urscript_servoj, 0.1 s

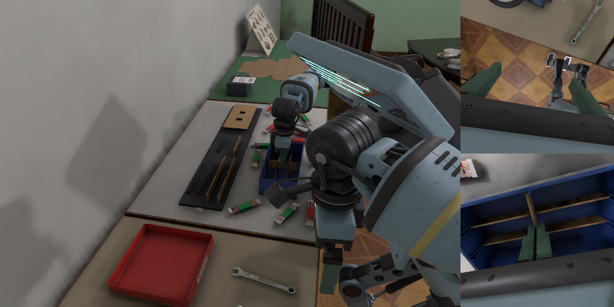R joints 136 66 -104 133 -87 85 -108, 389 -277 63, -1 -1 -100, 10 100 -1, 2. L joints 44 121 26 120 136 -102 40, 314 357 330, 0 0 -100, 0 -100 0, 110. Torso joints 315. Base. Camera 387 749 781, 15 -82 -55, -99 -16 -4
servoj([2.3686, 1.1481, -1.8090, 2.3183, -1.5269, 1.4912, -1.8852]) # right
rq_move(250) # right
servoj([0.7627, 2.1166, 0.4502, 2.0924, 2.3785, -1.7779, 0.6896]) # left
rq_move(0) # left
set_torso([0.315])
set_base([0.000, 0.000, 0.0000])

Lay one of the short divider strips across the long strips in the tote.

servoj([2.3257, 1.1470, -1.8262, 2.3185, -1.5798, 1.4600, -1.8805]) # right
rq_move(255) # right
